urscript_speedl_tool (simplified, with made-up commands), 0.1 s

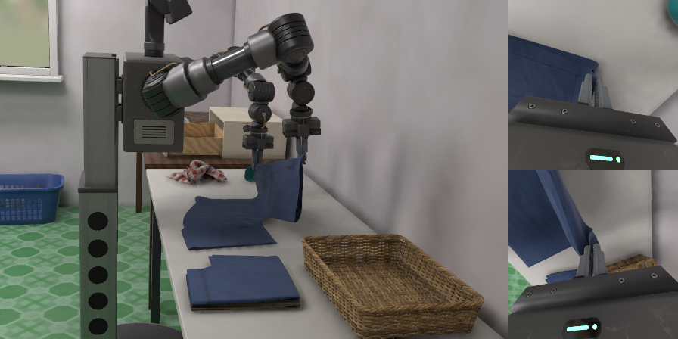R 174 397 1778, 11 99 10, 98 -12 13, 4. L 42 534 2170, 0 100 0, 94 0 33, 7. Base. Camera 666, 1 24 97, 100 -6 0

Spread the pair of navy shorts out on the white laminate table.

right: speedl(in_tool([0.000, 0.000, 0.000, 0.00, 0.00, 0.00]), a=5)
right: rq_move(253)
left: speedl(in_tool([0.000, 0.000, 0.000, 0.00, 0.00, 0.00]), a=5)
left: rq_move(238)
set_base([0.000, 0.000, 0.00])
